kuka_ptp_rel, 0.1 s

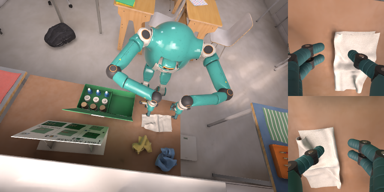R joints 95 51 -68 104 81 -90 -110, 487 -104 98, -1 -1 -100, -100 -4 1, 42, tips 0 -30 146, 12 29 147, -12 29 147. L joints 94 51 -66 106 -99 91 78, 475 99 99, -1 0 -100, 100 5 -1, 42, tips 0 30 145, 12 -28 147, -12 -29 146. Torso joints 391. Base. Camera 846 -265 1028, -45 12 -89, -11 98 18

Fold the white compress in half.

R: GRIP(38.6)
R: SET_thumb({thumb_x 0.0, thumb_y 3.0, thumb_z -0.1})
R: SET_index({index_x 0.0, index_y -3.6, index_z -0.1})
R: SET_middle({middle_x 0.0, middle_y -2.3, middle_z -0.7})
L: GRIP(38.9)
L: SET_thumb({thumb_x 0.0, thumb_y -2.7, thumb_z 0.0})
L: SET_index({index_x 0.0, index_y 3.3, index_z 0.0})
L: SET_middle({middle_x 0.0, middle_y 1.1, middle_z 0.0})
